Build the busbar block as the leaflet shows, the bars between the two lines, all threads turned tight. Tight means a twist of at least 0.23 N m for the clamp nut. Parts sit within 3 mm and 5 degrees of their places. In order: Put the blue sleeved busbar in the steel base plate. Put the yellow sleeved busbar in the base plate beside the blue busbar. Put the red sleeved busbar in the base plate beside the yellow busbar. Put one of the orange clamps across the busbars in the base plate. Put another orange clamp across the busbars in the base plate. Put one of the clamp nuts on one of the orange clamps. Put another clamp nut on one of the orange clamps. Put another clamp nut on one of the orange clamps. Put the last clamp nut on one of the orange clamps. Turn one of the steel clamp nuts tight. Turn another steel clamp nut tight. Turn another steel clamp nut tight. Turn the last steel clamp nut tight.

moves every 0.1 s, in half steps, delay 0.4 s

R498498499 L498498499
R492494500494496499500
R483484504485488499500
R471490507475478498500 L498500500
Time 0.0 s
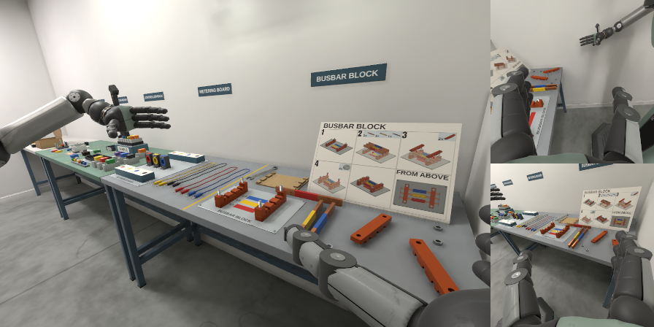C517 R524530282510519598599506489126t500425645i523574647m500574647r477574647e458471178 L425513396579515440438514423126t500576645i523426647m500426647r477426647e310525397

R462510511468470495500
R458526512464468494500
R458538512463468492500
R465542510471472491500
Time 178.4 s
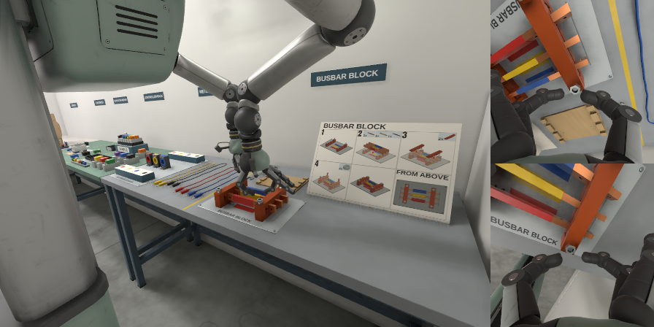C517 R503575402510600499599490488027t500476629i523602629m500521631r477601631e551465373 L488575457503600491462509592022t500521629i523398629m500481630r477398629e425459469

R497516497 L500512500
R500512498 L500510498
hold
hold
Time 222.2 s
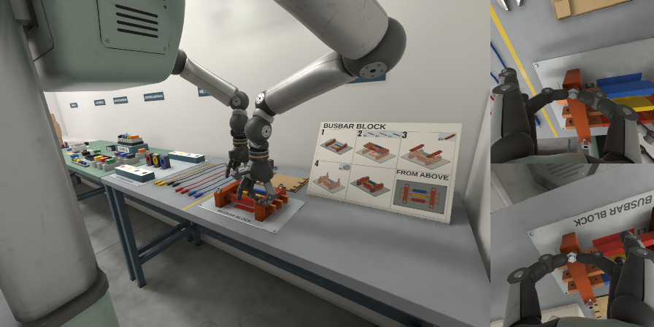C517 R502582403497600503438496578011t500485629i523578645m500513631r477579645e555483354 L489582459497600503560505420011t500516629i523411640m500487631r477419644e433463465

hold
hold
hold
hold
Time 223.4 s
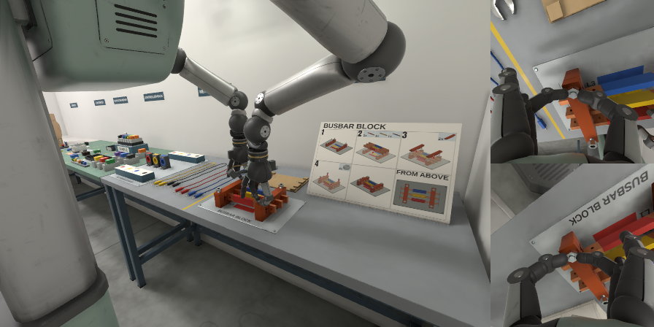C517 R502582403498600504459495591011t500485629i523578645m500513631r477579645e555485353 L489581459498600504548504412011t500516629i523411640m500487631r477419644e434462465

hold
hold
hold
R500500500500510500500
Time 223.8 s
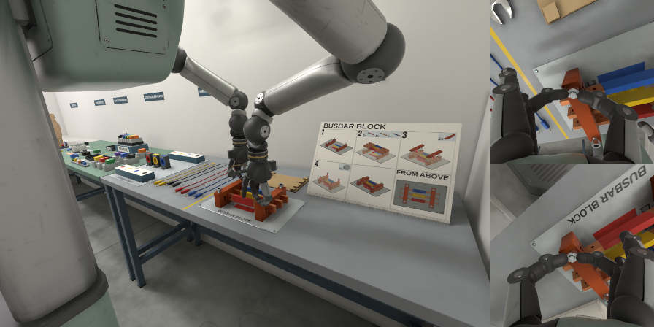C517 R502582403498600504461496592011t500485629i523578645m500513631r477579645e555485353 L489581459498600504546504411011t500516629i523411640m500487631r477419644e434462465

R500500500500520500500
R500500500502524500500
R500500500502522500500
R500498498500498500500 L500498498500500500500
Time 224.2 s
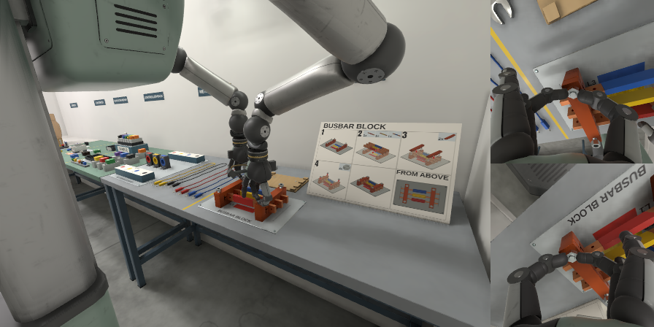C517 R502582403499600504463496593011t500485629i523578645m500513631r477579645e554486353 L489581459498600504546504412011t500516629i523411640m500487631r477419644e434462465

Rm500464465
hold
hold
hold
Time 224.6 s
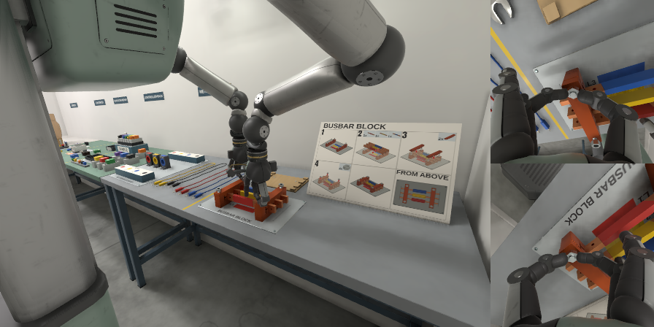C517 R502582403499600504471496596011t500485629i523578645m500513631r477579645e554486353 L489581459498600504547504412011t500516629i523411640m500487631r477419644e434462465

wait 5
Lm500536465r500501500
hold
Rt500517488m500473479 Lt500483488m500527479
Rt500504498m500492497 Lt500496498m500508497r500499500
Rt500499500m500500501 Lt500501500m500500501
Rm500501500 Lm500499500
R500500498t500499500 Lt500501500
Rt500498500m500501500 Lt500501500m500500499
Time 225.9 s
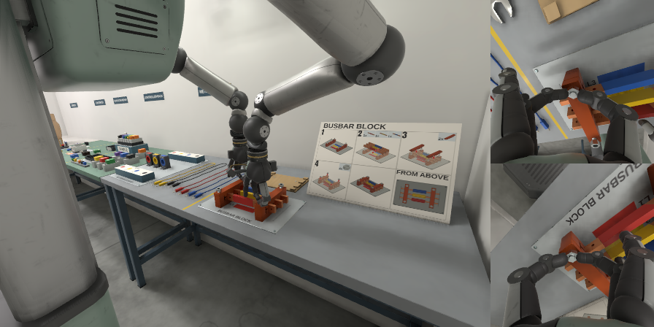C517 R502582403499600504470496595011t500484629i523578645m500513631r477579645e554486353 L489581459498600504547504412012t500517629i523411640m500487632r477419644e434462465

Rt500496500m500504500 Lt500504500m500497499
Rt500492499i500510495m500508499r500510495 Lt500508500i500494496m500493499r500491495
Rt500493500i500514492m500509499r500514492 Li500490493m500491498r500488493
Rt500495500i500514492m500505499r500514492 Lt500504500i500490492m500494499r500488493
Rt500498500i500513491m500501500r500510493 Lt500501500i500492493m500498500r500492494
Ri500510493r500509493 Lt500499500i500493494r500495496
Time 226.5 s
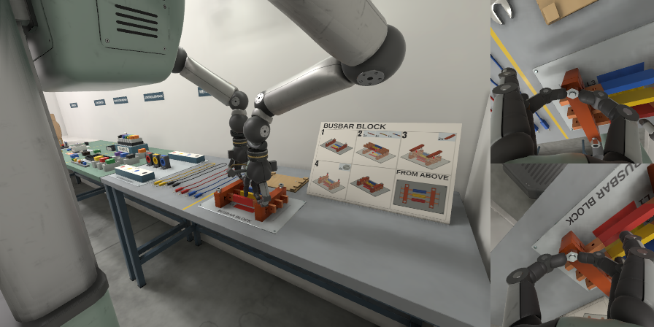C517 R503582403499600504470496595017t500482629i523578645m500516632r477579645e554486353 L489581459498600504546504412017t500519629i523411640m500484632r477419644e434462465

Ri500508494r500505496 Lm500501500r500495496
Rt500501500i500506496r500506495 Lr500488490
Ri500504497 Lr500489491
Li500497497r500492493
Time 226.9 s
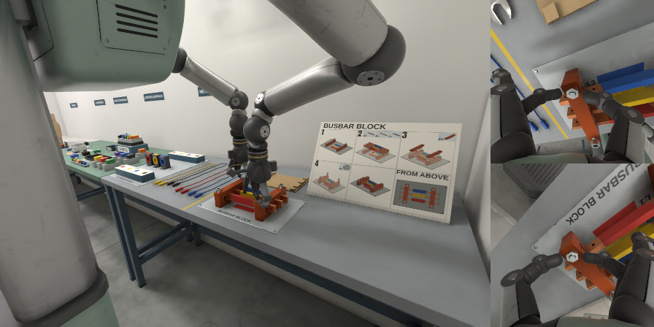C517 R503582403499600504470496595028t500476629i523596634m500522631r477594636e554486353 L489581459498600504546504412029t500524629i523404634m500478631r477408638e434462465

R498496499i500501499r500504496 L498496499
R498492499 L498492499
R501482504500490500500e505482511 L494484493500492500500i500497497
R512466516500466500500r500502498e514452523 L480470478500468500500
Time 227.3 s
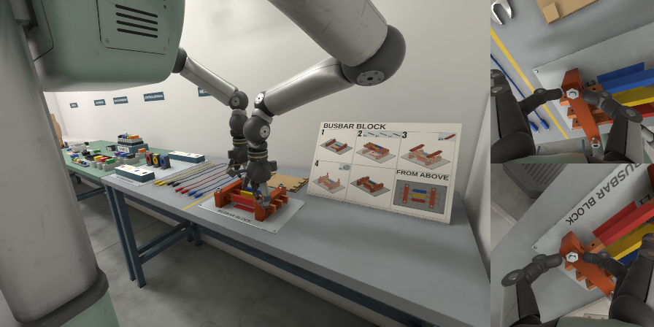C517 R503582403499600504470496595027t500477629i523602630m500522631r477598634e554486353 L489581459498600504546504412027t500523629i523399631m500478631r477399630e434462465

R522456530502440500500e517440527 L466462461502444500500
R528462540502420501500e513448521 L457468451502426501500
R534472545500408502500e507458521 L454478445502414501500
R536482545500404502500e502462524 L459484448502410501500
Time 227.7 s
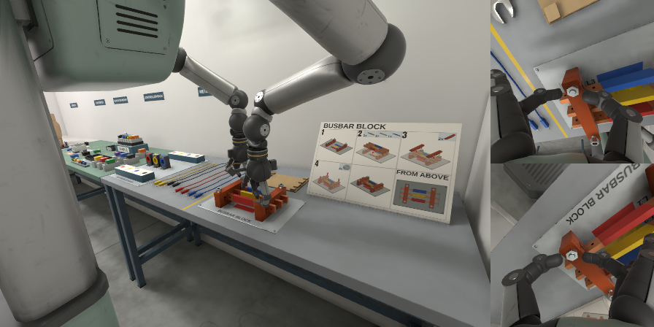C517 R504578404498600504459495591027t500477629i523602629m500522631r477597634e556481355 L487578456497600503556504417027t500523629i523400632m500478631r477397629e432460466

R538486546500402502500e495462532 L462488452500408502500
R537490549500402502500e489466538 L464490455500408500500
R535494549500404502500e483468541 L467492459500410500500
R534498547500404502500e477470549 L470492462499408502500e486504503
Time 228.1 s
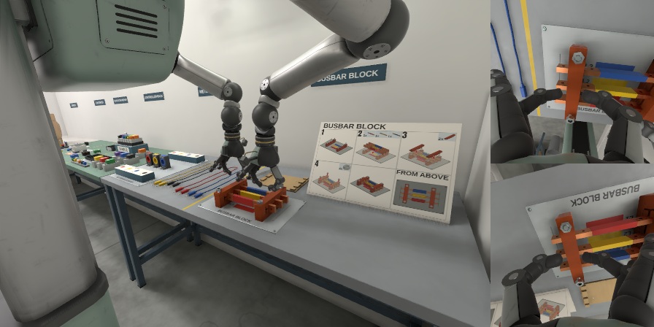C517 R510572412495600503417494556027t500477629i523603629m500522631r477596635e558471360 L479573447495600503590506456027t500523629i523400632m500478631r477397629e424463469

R531502542500410502500e471474550 L474494469499410502500e489498505
R527508535500424502500 L481496472500410502500e482512502
R519514528500442500500 L483498473499408502500e474522502
R509514512500470500500 L487498479498410500500e471522501
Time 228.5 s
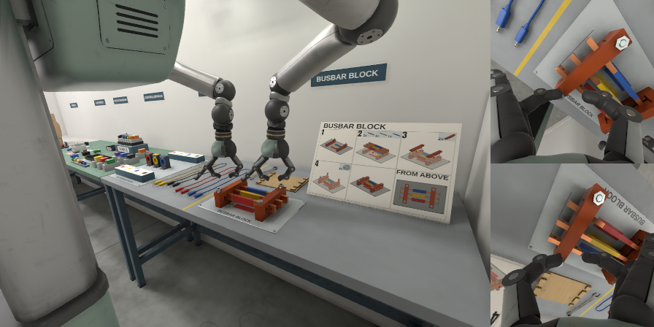C517 R519571424492600498403491477027t500477629i523603629m500522631r477596635e555464368 L471571437493600498595507531027t500523629i523400632m500478631r477397629e419466470

R500512502 L488500482500410500500e469522501
L492502483500410500500e469522501
L497506488498416500500
L501510494498428500500
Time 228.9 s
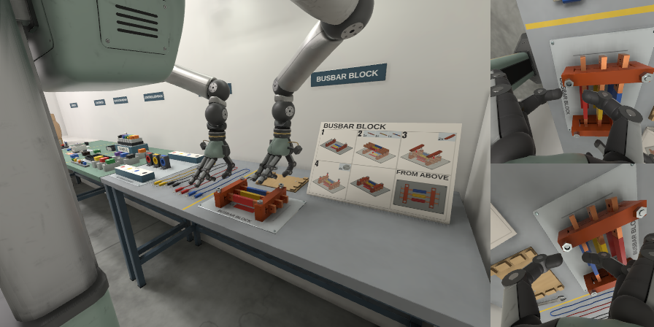C517 R523574430492599494421490440027t500477629i523603629m500522631r477596635e549462376 L468571432495600493561509579027t500523629i523400632m500478631r477397629e414470471

L501514496500448500500
L500514498500474500500
L500510498
L500504498
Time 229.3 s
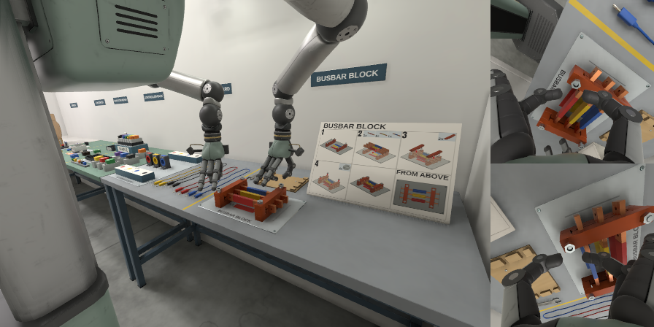C517 R523575430492599494422490439027t500477629i523603629m500522631r477596635e549462376 L467572429500600490495510599027t500523629i523400632m500478631r477397629e408475470

hold
hold
hold
hold
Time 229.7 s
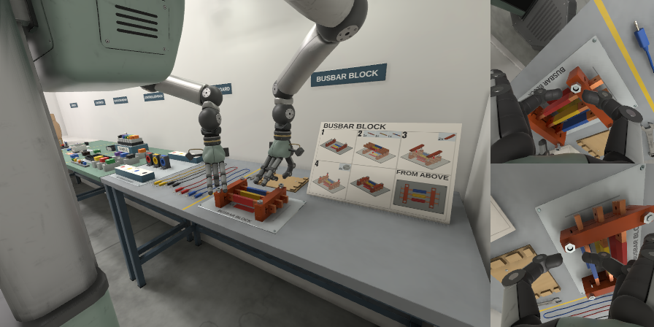C517 R523575430492599494421490439027t500477629i523603629m500522631r477596635e549462376 L467575429501600490483510598027t500523629i523400632m500478631r477397629e407477470

R499506496 L502506501
R501516496 L503514503500498498500
R501520496501500498500 L502518501
R499520496 L502518501
R497518497 L502516500
R500512498 L500512498
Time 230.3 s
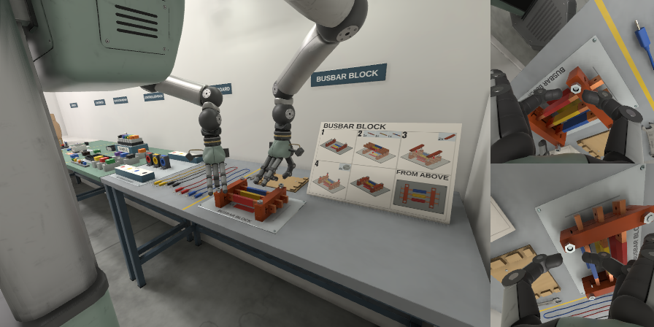C517 R523576430492599494422490439027t500477629i523603629m500522631r477596635e549463376 L467576430501600490484510598027t500523629i523400632m500478631r477397629e407477469

R500506498 L500506498
hold
hold
hold
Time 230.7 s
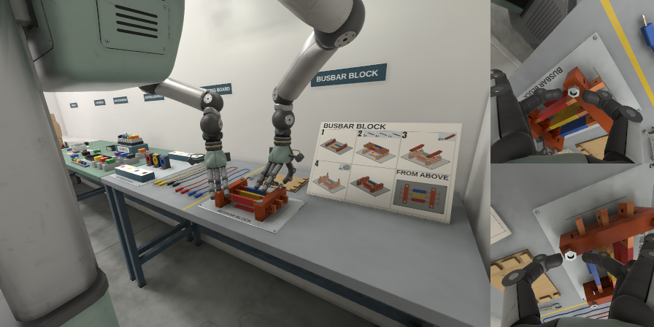C517 R524580430493600494421491439027t500477629i523603629m500522631r477596635e548466376 L468580430502599490483510598027t500523629i523400632m500478631r477397629e407479469

Rt500503500m500496500r500507494 Lt500497500i500497497m500503500
Rt500505500m500495500 Lt500495500m500505500
Rm500495500 Lm500505500
Rm500495500 Lt500496500m500505500
Rt500503500m500495500 Lt500497500i500497497m500505500
Rm500495500 Lt500497500m500505500
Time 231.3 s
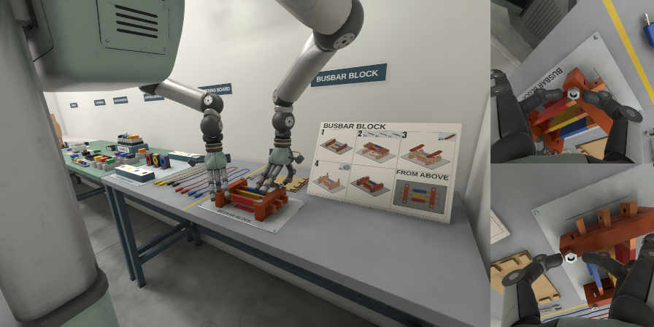C517 R524581430493600494421491439025t500478629i523603629m500520631r477597634e548466376 L468580430502599490483510598025t500523629i523400632m500479631r477397629e407479469

Rt500498500m500495500 Lt500502500m500505500
Rt500499499m500499499 Lt500501500m500501500
Rt500502498i500498502m500496497r500500499 Lt500499498i500497497m500503498r500502501
Rt500505498i500494505m500494496r500497503 Lt500496497i500500499m500505496r500506505
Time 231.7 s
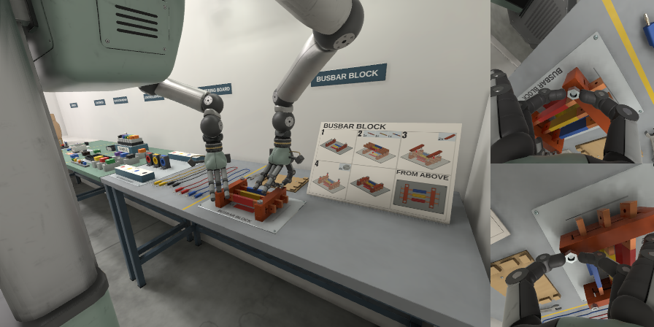C517 R524581430493600494421491439015t500482629i523603629m500514631r477601631e548466376 L468580430502599490483510598016t500519629i523401632m500485631r477397629e407479469

Rt500505498m500493496r500494505 Lt500494497i500504503m500507496r500506505
Rt500505499i500494505m500492497r500493505 Li500505504r500506505
Ri500494505r500493505 Lt500495498i500505504m500507497r500506505
Ri500494505r500494504 Li500503502r500507505
Rt500504498i500493505r500493504 Lt500495498i500502501m500507497r500507504
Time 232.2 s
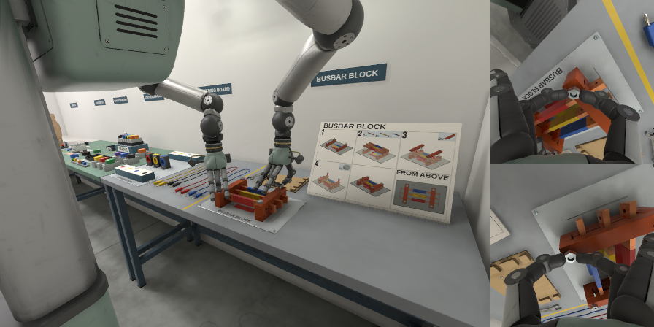C517 R524581430493600494421491439012t500482628i523600632m500512630r477598633e548466376 L468580430502599490483510598013t500518628i523403634m500487630r477400631e407479468

Rr500493504 Li500502501r500507504
Rr500493504 Li500503502r500507504
R500500498500506500500t500507496i500498501m500488494r500494503 L498498499500508500500t500492496i500504502m500511494r500506504
R500498498500516500500t500509495i500497502m500485492r500495503 L498498499500520500500t500490495m500515492r500506503
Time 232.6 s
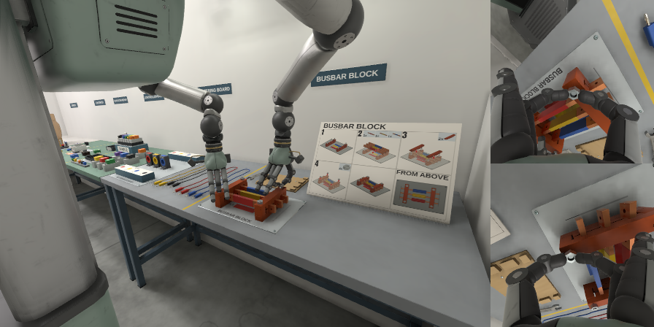C517 R524581430493600494421491439011t500483629i523593637m500512630r477591638e548466376 L468580430502599490483510598012t500518628i523410639m500488630r477408637e407479469

R500498498500534502500i500497502m500485491r500496502 L498498499500540500500r500507503
R500498498500556502500t500511495i500496502m500484491r500496502 L498498499502564500500t500490495i500504502r500506503
R501500498500572500500i500498501 L498498499502584501500i500505502e537476501
R501500498500586500500 L498498499500600502500
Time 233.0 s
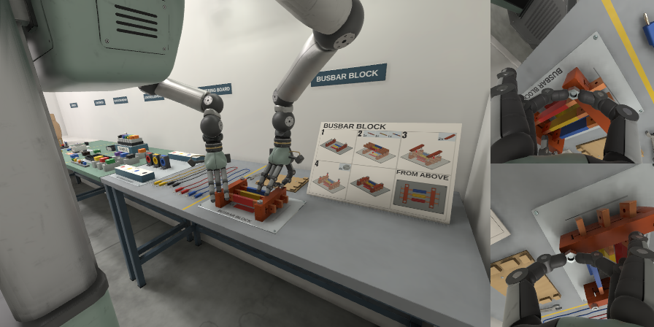C517 R524581430493600494419491441011t500483628i523588640m500512630r477583643e548466376 L468580430502599490487510599011t500517629i523414641m500488630r477415642e407479469

R501500498500592500500t500510494i500498501 L498498500500608500500i500504502m500515491
R501500498500594500500 L498498500500610500500
R501500498500594500500 L498498500500610500500e544474493
R501500498500596502500 L498498500500612500500
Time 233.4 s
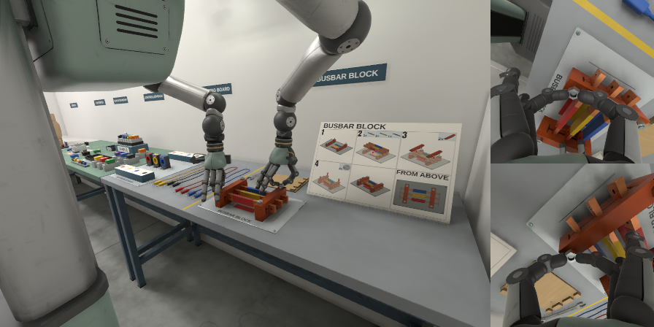C517 R523581430491600498402491483011t500484629i523585642m500512631r477579645e551471370 L468580430496600491539510592011t500517629i523418643m500488630r477421645e415475469

R501500498500596502500i500498501m500483490r500499500e503524479 L498498500500612500500i500502501
R501502498500596500500 L500498498500610500500
R501502498500596500500 L500498498500612500500e537470491
R503502497500594500500 L500500498500610500500
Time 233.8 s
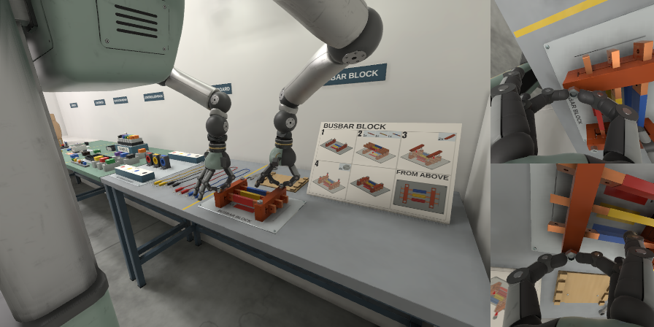C517 R523581431492600505414491551011t500484629i523583643m500512631r477579645e553477364 L467580430491600496594510533011t500517629i523421645m500488630r477422645e423469468

R503502495500594500500 L500500498500610500500
R503502495500596500500 L500498498500610500500e510486498
R503502495500596500500 L500500498500612500500e493500504
R503502495500594500500 L500500498500610500500e483504508
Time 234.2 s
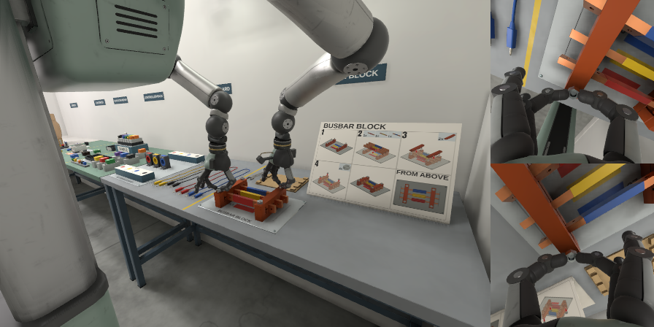C517 R523581431497600509470490595011t500484629i523582644m500512631r477577645e552483361 L467580431492600504587509452011t500517629i523422645m500488630r477422645e430463466

R503502495500588500500 L498498499500602500500
R503502495500576500500e484512510 L498500499500590500500
R502502493500554500500 L497500497500564502500
R502502493500526500500 L497500497500530500500
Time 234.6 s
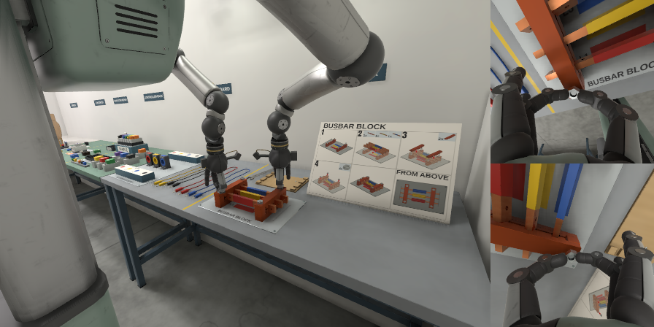C517 R524581431504600509540490591011t500484629i523581644m500512631r477578645e549488360 L468580431498600509522509403011t500517629i523422645m500488630r477422645e430461467

hold
hold
hold
hold
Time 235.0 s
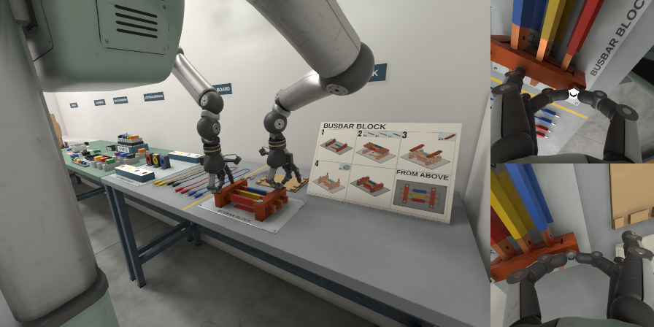C517 R524581431507600506578490562011t500484629i523581644m500512631r477578645e547490361 L468580431503600509466510406011t500517629i523422645m500488630r477422645e431458467

R500498498500500500500
hold
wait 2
R500498498500500500500
hold
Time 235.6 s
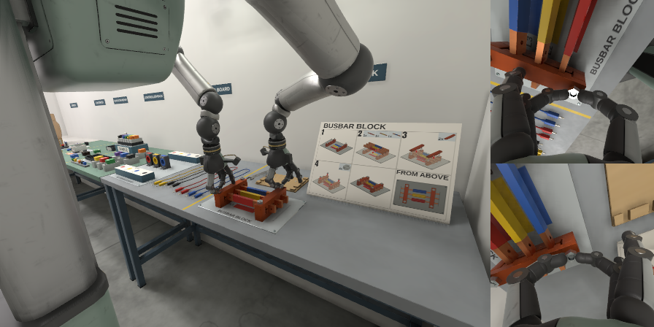C517 R524581431507600506579490560011t500483629i523581644m500512631r477578645e546490361 L468580431504600509465510407011t500517629i523422645m500488630r477422645e430458467

hold
hold
R499500496500496500500t500507496i500499500m500488494 Lt500493496m500511494
R501502494500492498500t500502499m500496499 L498500499500496500500t500498499m500504499
R501502494500486498500t500499500i500501500m500500501 L498498499500486500500t500501500m500500501
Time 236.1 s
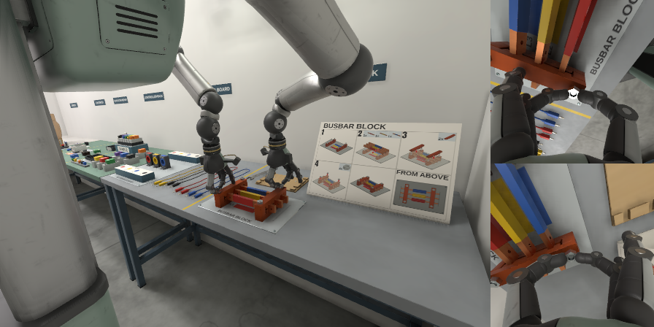C517 R524581431507600506580490560011t500483629i523581644m500512631r477578645e546490361 L468580431504600509465510407011t500517629i523422645m500488630r477422645e430458467

R501502494500474500500i500501500m500501500 L500498498500474500500m500499500
R499500496500450500500t500499500m500501500 L500498498500452500500t500501500m500499500
R499500496500426498500t500498500m500501500 L500498498500428500500t500501500m500499500
R498498499500406498500t500496500m500503500 L500498498500406500500t500504500m500496500
R496498501500394500500t500492500i500508495m500509499r500509495e517472502 L498500499500394500500t500508500i500491495m500491499r500491495
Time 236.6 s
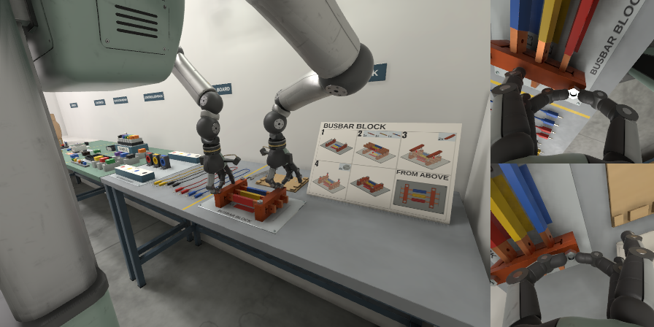C517 R524581431508599507575490565012t500483629i523582644m500512631r477578645e547490361 L468580431503600509471510405012t500518629i523422645m500488631r477422645e430459467

R496498499500390500500t500494500i500514491m500510499r500516491 L498500499500390500500i500486492m500490499r500486492
R498498499500390500500t500497500i500515490m500507499r500517491 L498498499502390500500t500503500i500483489m500494500r500484490
R498498499500390500500i500512492m500502500r500513492 L498498499502392500500i500487491m500498501r500487491
R498498499500390500500i500509493m500499500r500511492e504466524 L500500498500390500500i500489492r500490493
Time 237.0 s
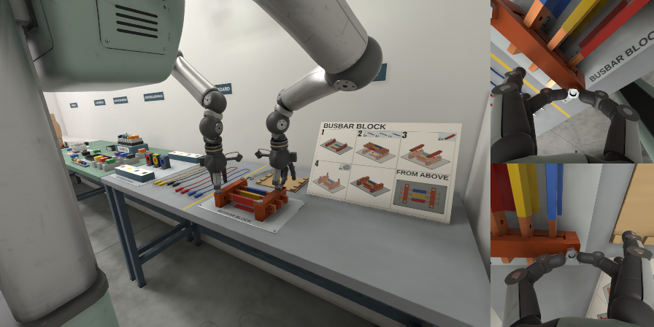C517 R524581430503599510526490596018t500480629i523582644m500516632r477578645e551486360 L468580431497600509528509405017t500520629i523422645m500485631r477422645e429464467

R498498499500390498500i500506495r500506495 L500500498500390500500t500499500m500501500r500493495
R498496500500392498500r500504497 L498500499500392500500t500499500i500495497r500495497
R498498499500392500500i500502498r500504496 L498498499500392500500i500496497r500496497
R498498499500390500500 L497498497500392500500e472518503
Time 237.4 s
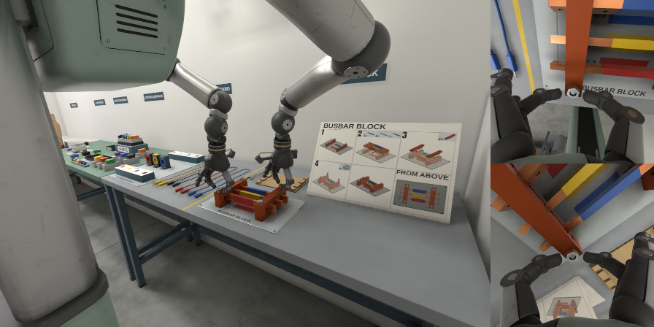C517 R524581430494599508438490578029t500476629i523599633m500523631r477596635e553479362 L468580431491600503594510466029t500524629i523404634m500477631r477404634e425470467

R500498498500390500500i500501499 L500500498500392500500r500499499
R498496499500390500500i500502498 L500500498500390500500i500498498r500498498
R498498499500392498500i500503497e475470541 L500498498500390500500
R498498499500390498500 L500498498500390500500
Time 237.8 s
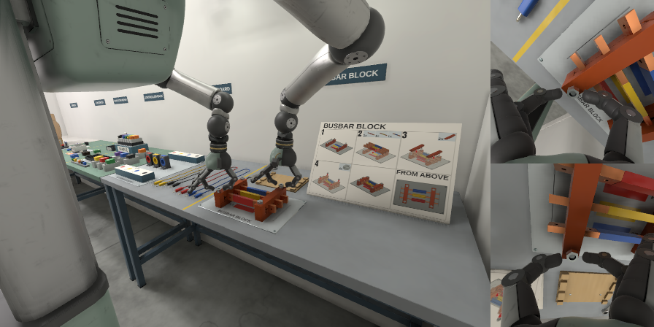C517 R524581430490599502402490518028t500476629i523601630m500522630r477600631e551473368 L467580431490599496593511536028t500524629i523398630m500478631r477398630e418475467

R500498498500390498500 L500500498500392500500
R499498496500390500500e472466538 L499500496500390500500
R500498498500392500500 L500498498500390498500
R500498498500392498500 L500498498500392498500
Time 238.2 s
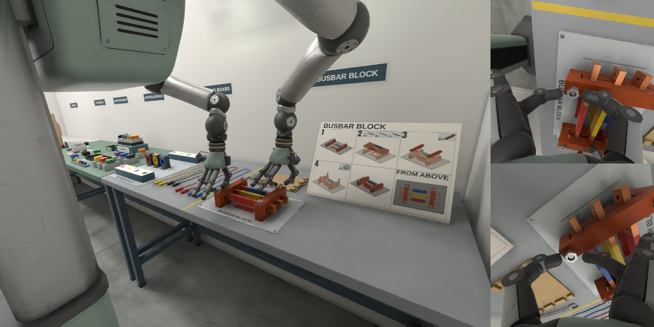C517 R524581430492599494420490441028t500476629i523601631m500522630r477602629e547466377 L468580430496599490537511592028t500524629i523399631m500478631r477399631e409481468

R498498499500392498500e479484522 L500498498500392500500
R499498496500390498500e490498509 L500498498500390500500e480518493
R501500496500392500500e498502500 L500500498500392500500
R501500496500394500500e499498502 L501500498500396500500
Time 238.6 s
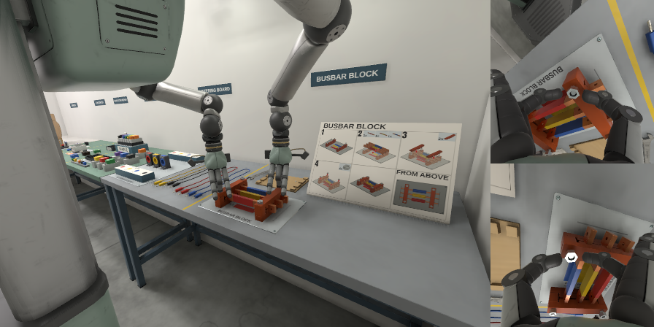C517 R524581430499599490489490401028t500476629i523600631m500522630r477602629e541459384 L468580430505599489457512589028t500523629i523399631m500478631r477399631e400486466

R501500498500404498500e505512495 L501500498501404498500
R500500498500424498500e511524485 L501498498501422498500
R501500496500454500500 L500500498500454500500
R500498498 L500498500500484500500
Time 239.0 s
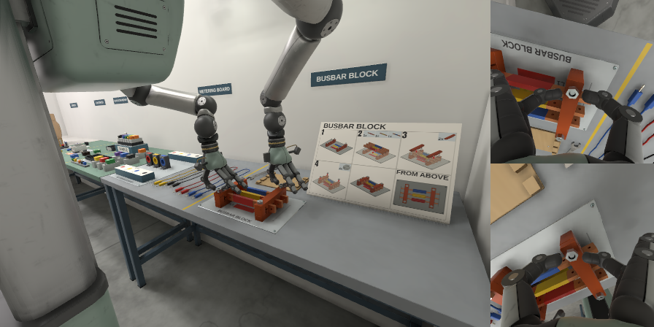C517 R524581430508599493573489432028t500476629i523600631m500522630r477602629e541458385 L468580431511599497403511520028t500523629i523399631m500478631r477399631e396490464

hold
hold
hold
R500498498
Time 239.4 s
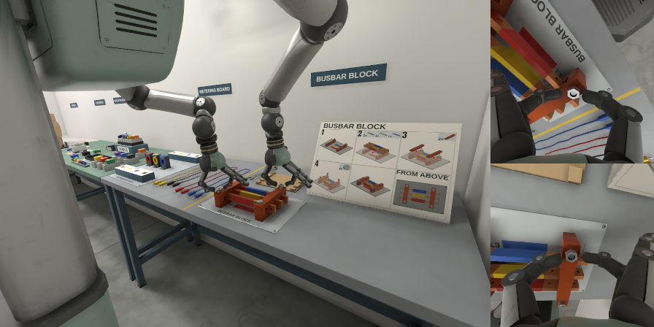C517 R524581430510599496592489463028t500476629i523600631m500522630r477602629e543460383 L468580431512599502402512483028t500523629i523399631m500478631r477399631e396493462

hold
hold
hold
Rt500502500i500502498m500498500 L499498496500512500500t500498500i500498498m500502500r500498498
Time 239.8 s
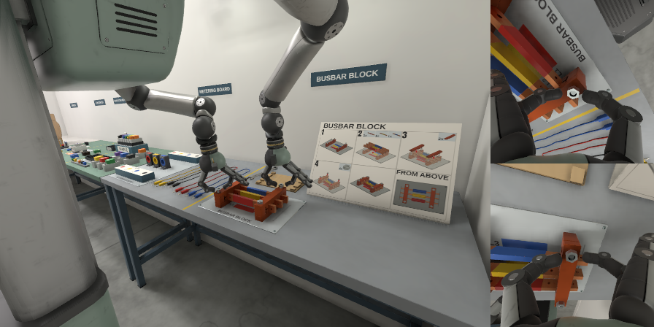C517 R524581430510599496592489463028t500476629i523600631m500522630r477602629e543460383 L468580431512599502402512483028t500523629i523399631m500478631r477399631e396493462

Rt500505500m500495500 L499498496500520502500t500495500m500505500
R500498498500502500500 L500498498500514502500
Rt500504500m500495500 L501498498500506500500t500496500i500498498m500505500r500498498
R500498498500502500500t500503500m500495500 L500498498502504500500t500497500m500505500
R499498496500506500500t500503500m500495500 L500498498502506500500t500497500m500505500
R499498496500514500500t500503500m500495500 L500498498500512500500t500497500m500505500
